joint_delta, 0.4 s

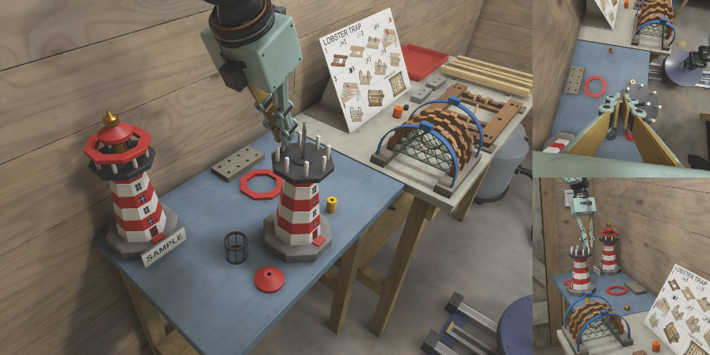R joints -44 59 55 -16 83 -42, 764 586 267, 0 -39 -92, -100 -1 0, 6. Torso joints 179. Camera 375 1061 664, 52 -57 -64, -74 -67 0

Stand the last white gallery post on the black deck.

R500500502500497501494
